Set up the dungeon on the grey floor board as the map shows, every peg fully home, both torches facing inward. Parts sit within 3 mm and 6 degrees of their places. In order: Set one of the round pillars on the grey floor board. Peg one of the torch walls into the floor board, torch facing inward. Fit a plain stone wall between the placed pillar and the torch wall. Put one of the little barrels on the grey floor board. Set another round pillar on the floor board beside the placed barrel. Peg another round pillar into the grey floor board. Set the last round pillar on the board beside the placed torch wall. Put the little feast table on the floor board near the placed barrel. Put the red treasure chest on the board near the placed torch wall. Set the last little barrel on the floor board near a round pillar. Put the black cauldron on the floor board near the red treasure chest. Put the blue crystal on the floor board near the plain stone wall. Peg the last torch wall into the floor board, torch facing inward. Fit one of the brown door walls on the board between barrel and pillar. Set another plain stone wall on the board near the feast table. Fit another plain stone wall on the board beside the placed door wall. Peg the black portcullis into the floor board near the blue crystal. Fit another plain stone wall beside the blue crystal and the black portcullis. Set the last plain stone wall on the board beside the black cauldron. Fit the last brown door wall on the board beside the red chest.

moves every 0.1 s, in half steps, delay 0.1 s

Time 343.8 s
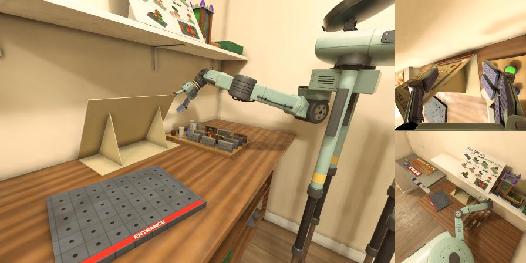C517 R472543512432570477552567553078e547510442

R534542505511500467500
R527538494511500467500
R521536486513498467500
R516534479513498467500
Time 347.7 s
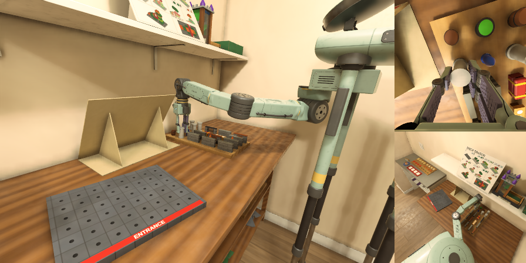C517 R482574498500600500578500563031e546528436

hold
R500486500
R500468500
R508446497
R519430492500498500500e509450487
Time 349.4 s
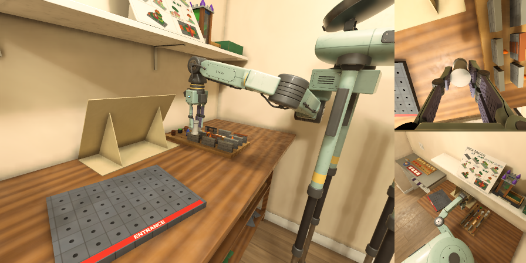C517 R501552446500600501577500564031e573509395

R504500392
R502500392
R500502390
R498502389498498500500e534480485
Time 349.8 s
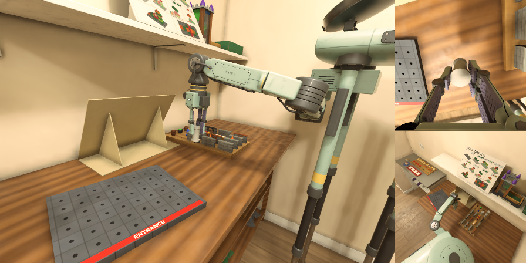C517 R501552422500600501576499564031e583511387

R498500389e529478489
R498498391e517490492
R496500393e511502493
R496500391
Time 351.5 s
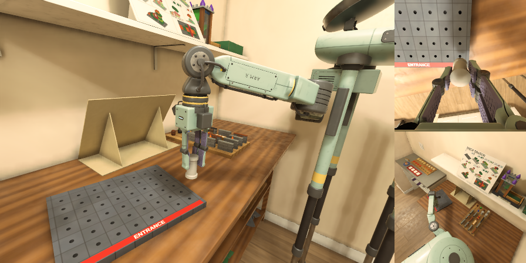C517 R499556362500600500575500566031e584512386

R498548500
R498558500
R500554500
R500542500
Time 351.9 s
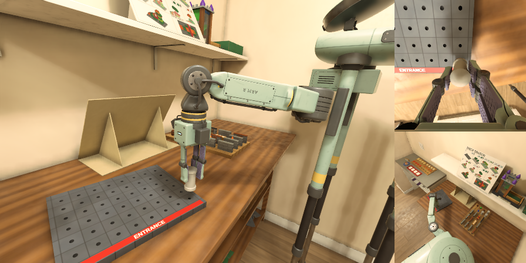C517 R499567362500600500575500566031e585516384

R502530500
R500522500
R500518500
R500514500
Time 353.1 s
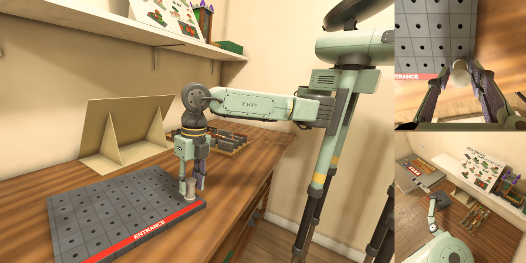C517 R499575362500600500575500566041e586521382

R500458500
R500436500
R498432522
R496446562500496500500
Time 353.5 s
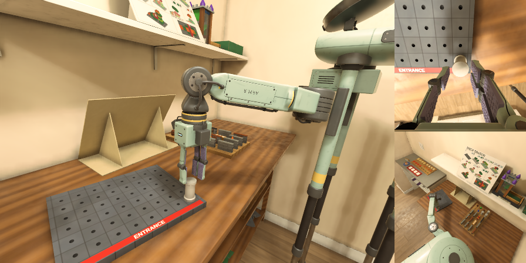C517 R499564362500600500575500566041e586517384

R496468592500494500485
R497488602500494500500
R496498608500494500500
R498504608502494498500
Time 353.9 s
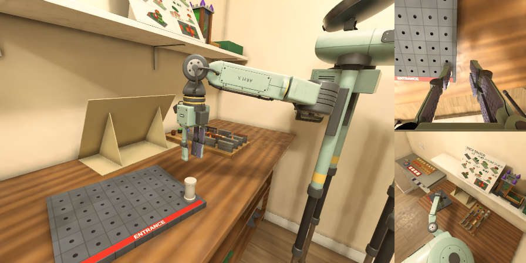C517 R498558382500600499573501569033e587512384

R500508608502494498500
R502508607502494500500
R504508607502494500500
R508508609502494500500
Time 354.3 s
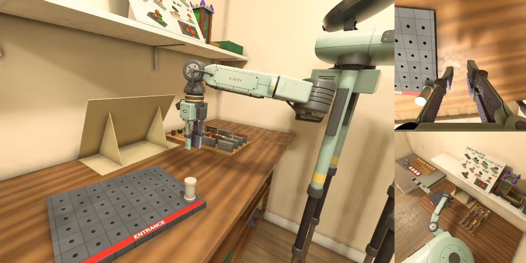C517 R498559406500600500569500572026e586511385

R510508607500494500500
R512506608500494500500
R516506606502494500500
R518506606502494500500
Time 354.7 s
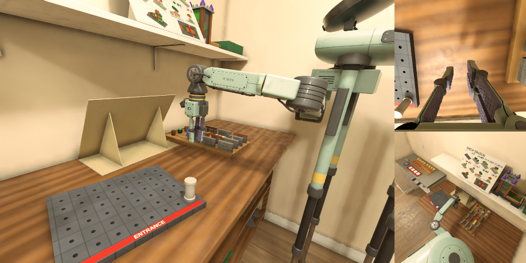C517 R501561429500600499566501575026e582510388

R521506604502494498500
R525506603502494498500
R526504605502494500500
R527504603500494500500
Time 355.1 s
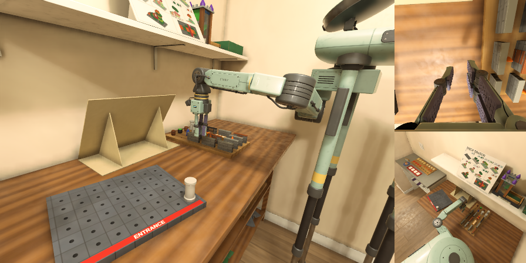C517 R506562453500600500562500578026e576508393

R525506595
R523508580502496500500
R517508560502496500500
R511510535
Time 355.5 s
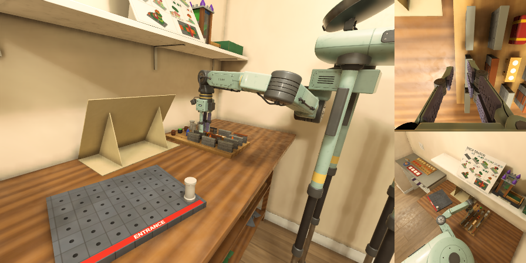C517 R512564472500600500559500581026e569507401

R506510519
hold
hold
hold
R498516500
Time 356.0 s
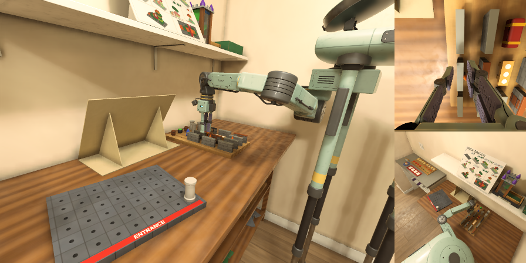C517 R513565475500600500559500581026e567507403

R498532500
R500540502
R500542502
R500532500
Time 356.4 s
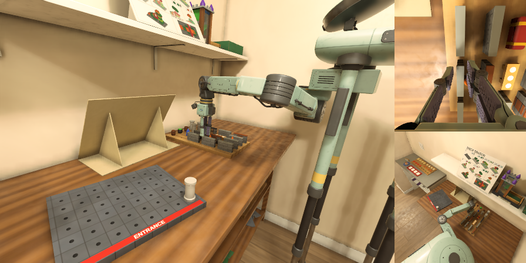C517 R513571476500600500559500581026e566510402

R500518498
hold
hold
R500500502500500500474
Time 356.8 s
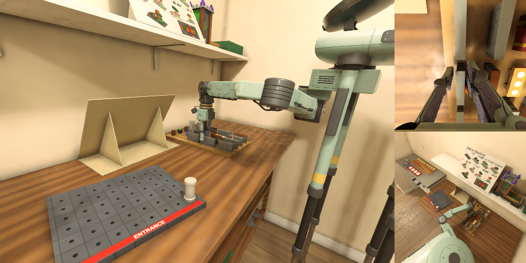C517 R513576475500600500559500581026e566512402

hold
R500500500
hold
hold
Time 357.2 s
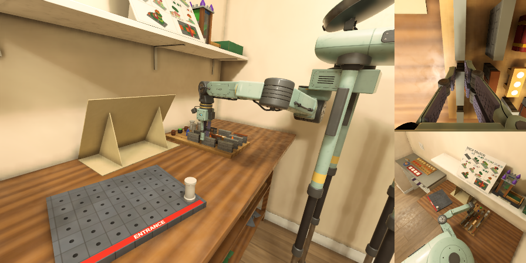C517 R513576476500600500559500581015e566512402

hold
hold
hold
hold
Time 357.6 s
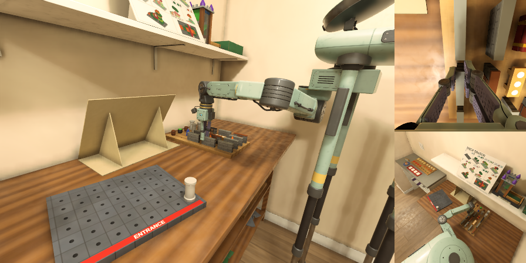C517 R513576476500600500559500581014e566512402

hold
R500486500
R500470500500498500500e502494500
R500458498500490500500
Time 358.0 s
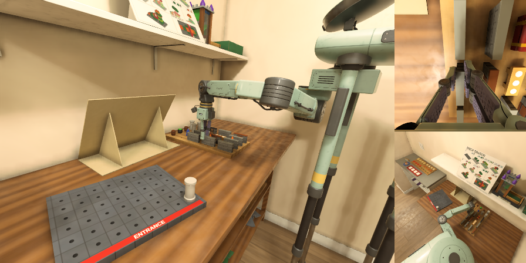C517 R513573476500600500559500581014e566511402

R500456498500482500500
R499454494500474500500
R495454487500466500500
R494458479500462498500
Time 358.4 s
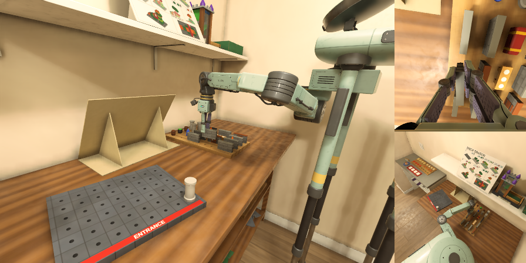C517 R513564475499600500545500589014e567507402

R490462475500462498500
R489468469500464500500
R487476463500464500500
R486484457500462500500
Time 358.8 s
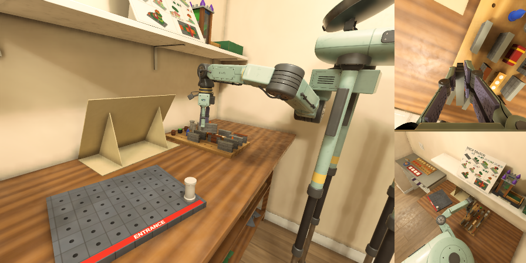C517 R510556469500600501518499598014e570502401

R486490455498462500500
R486494457498464500500
R484496456500464500500
R484498454500462500500
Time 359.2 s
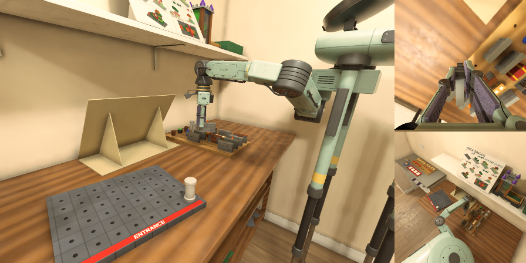C517 R507554459500600500489500599014e574499399

R486500455500462500500
R484500454500462500500
R486500457500464500500
R484500452498464500500
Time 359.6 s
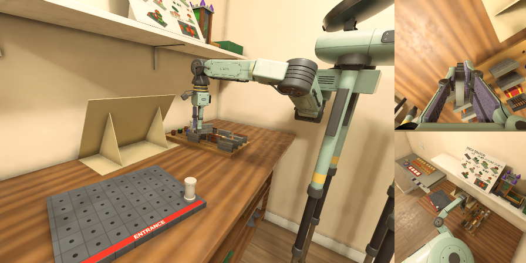C517 R504554449500600500461500592014e577498397

R484500452498464500500
R486500457500464502500e507508491
R486500457500464502500e503524486
R486500455500462500500e501518490
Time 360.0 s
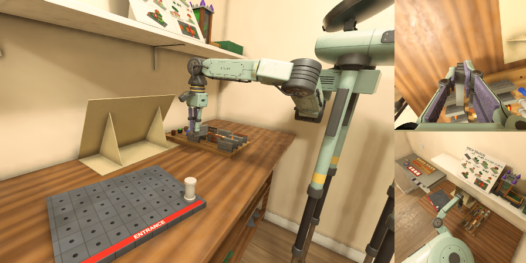C517 R500554439500600500437500578014e579498395

R484500454500462500500e503506494
R484500454500464500500e502502496
R486500455500464500500
R486500455500462500500
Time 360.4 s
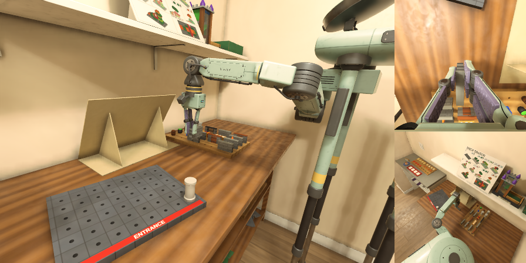C517 R497554428500600500418500557014e579501393

R484498456498462500500
R484500456498464500500
R486500457500464500500
R486500455500462502500
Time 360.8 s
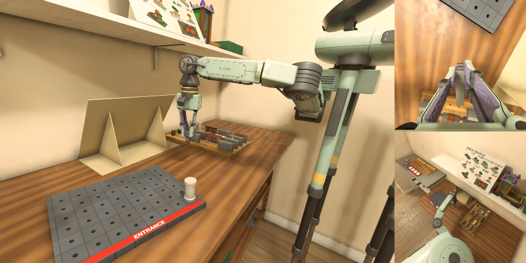C517 R493554419500600500405500531014e579501393

R484500454500462502500
R484500454500464500500
R486500457500464500500
R486500455498464500500
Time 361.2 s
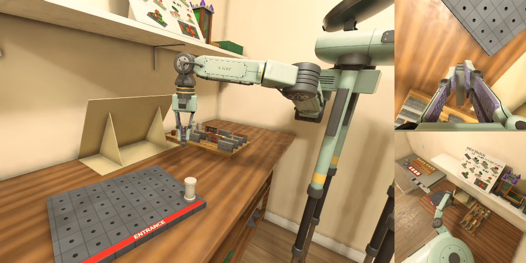C517 R490554409500600500400500503014e579501393

R484500452498462500500
R484500456500464500500
R486502457500464502500
R486502455500464502500
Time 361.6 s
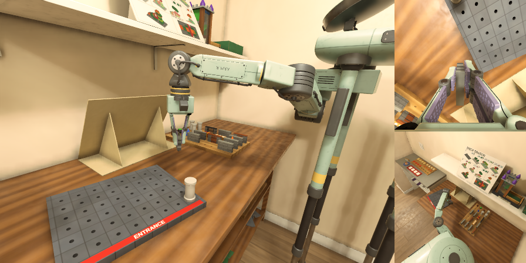C517 R486554399500600500403500475014e576502395

R484502454500462500500
R484502456500462500500
R486504457498464500500
R489506463498470500500
